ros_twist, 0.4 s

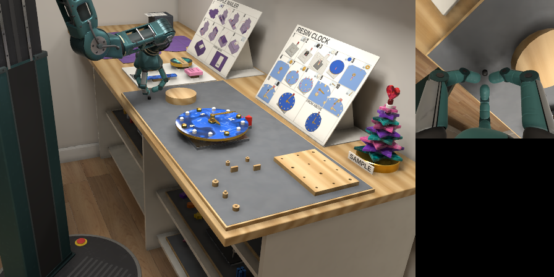R 158 349 877, 0 0 -100, 95 -32 0, 18, tips 0 -18 137, 15 9 136, -15 9 137. Base. Camera 901 -996 1467, -32 84 -45, 93 37 4

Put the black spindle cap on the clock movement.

twist: {linear: {x: 0.002, y: 0.003, z: -0.054}, angular: {x: 0.00, y: 0.00, z: 0.00}}
gripper: {position: 0.018}
thumb: {thumb_x: 0.000, thumb_y: 0.000, thumb_z: 0.000}
index: {index_x: 0.000, index_y: 0.000, index_z: 0.000}
middle: {middle_x: 0.000, middle_y: 0.000, middle_z: 0.000}
cmd_vel: {linear: {x: 0.000, y: 0.000}, angular: {z: 0.000}}
